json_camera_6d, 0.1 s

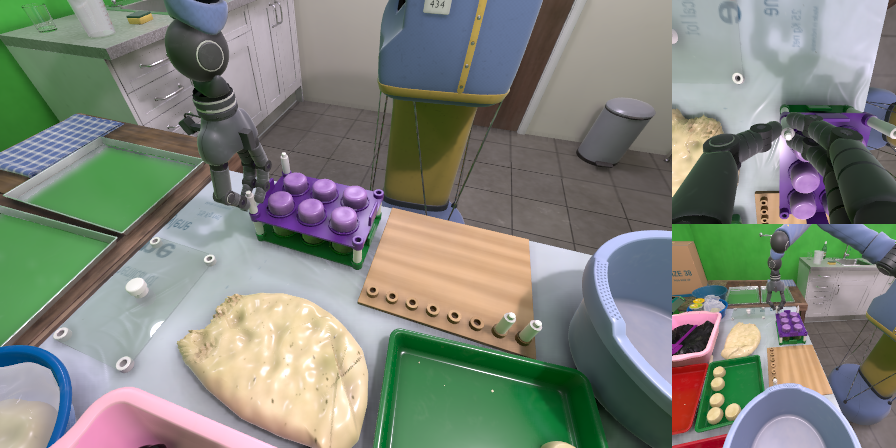R -172 -53 602, 3 67 74, 40 -69 60, 4, tips 0 -14 177, 15 12 178, -15 14 178. Camera 520, -2 -69 -72
{"arm": {"position": [-0.172, -0.053, 0.602], "rotation": [-0.915, -0.276, 0.293, 0.401, -0.688, 0.604], "gripper": 0.004, "thumb": [0.000, -0.014, 0.177], "index": [0.015, 0.012, 0.178], "middle": [-0.015, 0.014, 0.178]}}

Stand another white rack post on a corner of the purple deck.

{"arm": {"position": [-0.171, -0.054, 0.601], "rotation": [-0.915, -0.276, 0.294, 0.401, -0.688, 0.604], "gripper": 0.005, "thumb": [0.000, -0.015, 0.177], "index": [0.015, 0.013, 0.178], "middle": [-0.015, 0.015, 0.178]}}
